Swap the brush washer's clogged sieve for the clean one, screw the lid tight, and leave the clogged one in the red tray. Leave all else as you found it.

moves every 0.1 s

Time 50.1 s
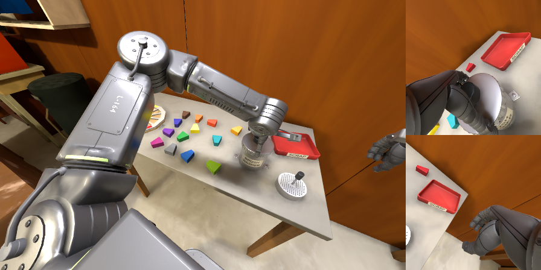C543 R609576300500600500554500584032t513517604i518561605m503562605r490562602l477564592e613526206 L546593334500600500462499408081t520517600i516400597m499403601r489407600l476410584e466525328

L503499500502500499500t505500500i498500500m499500500r499500500e506493495
L505492502507500497500t505501499i498499499m499499499r500499500l500499499e507484490
L506483504514500494500t505500499i499498498m500499498r500498499l500498498e507481488
L506479505519499493500t504499499i500497498m500498498r500497498l500497497
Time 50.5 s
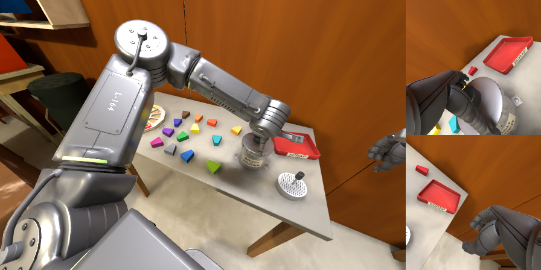C543 R608575300500600500554500584032t513517604i518561605m503562605r490562602l477564592e613526206 L547591334502600505461506408081t522521598i514399597m498402600r488406600l476410584e468521326

L506480505521499492500t502501498i501494495m501494496r500492495l500494496
L512487507521499491500t496508493i502492494m502489492r501486490l498487488e518489489
L520495508520500492500t488512488i503494495m503490492l497485485e527495489
L525502509515500494500t490508492i503496497m503493495r501492493l498489488e531502492
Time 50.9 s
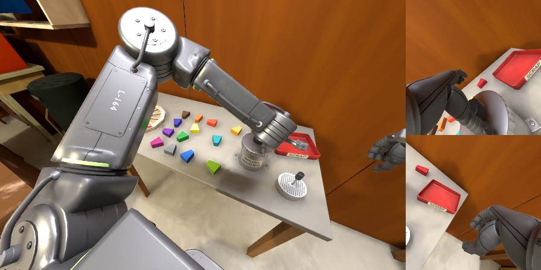C543 R608576300500600500554500584032t513517604i518561605m503562605r490562602l477564592e612526206 L552586338512595530464532413081t517530590i516391590m501392592r489392590l475398574e472517322

L527506510m503497498r501496496e529510496
L528506517e523512499
L526506526t500500501e518515502
L520506539e510516505
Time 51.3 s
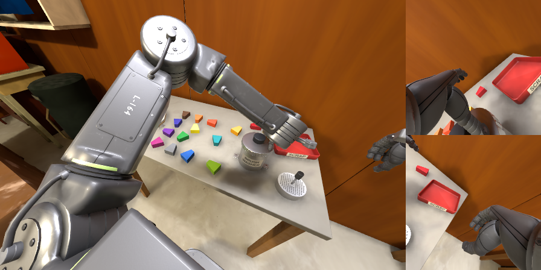C543 R608575300500600500554500584032t513517604i518561605m503562605r490562602l477564592e613526207 L561587342513593534465536414081t514532588i517390590m503390591r489389588l475396572e480520322

L509505549t498499501e500515509
L489505552
L469505547t495499501e464515520
L451504530
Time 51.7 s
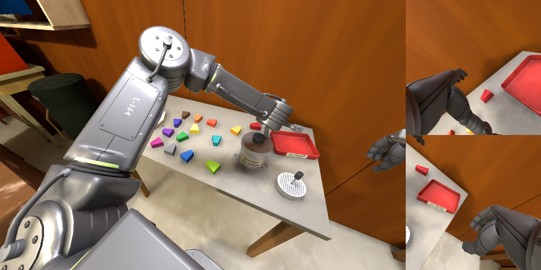C543 R608576300500600500554500584032t513517604i518561605m503562605r490562602l477564592e612526207 L560587357513594533465535413081t519532588i517390590m503390591r489389588l475396572e476523325

L442504509503501499500
L446504483t489499502
L458505461t488499501e473490499
L482505449t487499500e500487493
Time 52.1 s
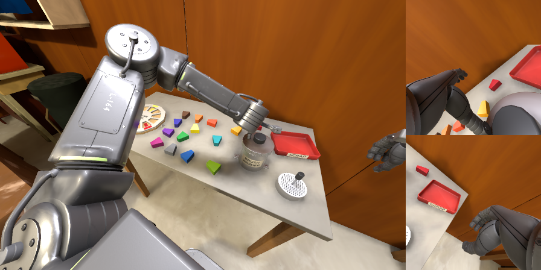C543 R608575300500600500554500584032t513517604i518561605m503562605r490562602l477564592e613526206 L545586355514593533465536413081t517531589i517390590m503390591r489389588l475396571e461522327

L505506446t487499500e525487489
L528506457e547487483
L543506472t493502498e556493482
L550506496t501505497
